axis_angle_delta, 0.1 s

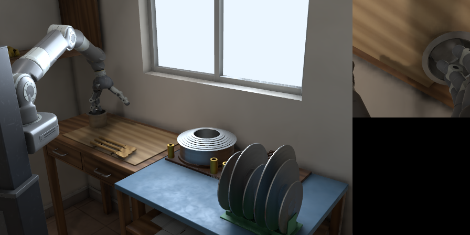R 789 -3 126, -1 -17 -99, 4 98 -17, 147, tips 0 -111 164, 30 81 178, 0 59 178, -30 80 178. Base. Camera -953 -818 721, 91 23 -34, 23 -97 -4

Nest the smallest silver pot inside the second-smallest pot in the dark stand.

position: 0.0 0.0 -2.9; rotation: -0.99 -0.04 0.13 0.2; gripper: 14.7; thumb: 0.0 0.0 0.0; index: 0.0 0.0 0.0; middle: 0.0 0.0 0.0; ring: 0.0 0.0 0.0
base: 0.0 0.0 0.0
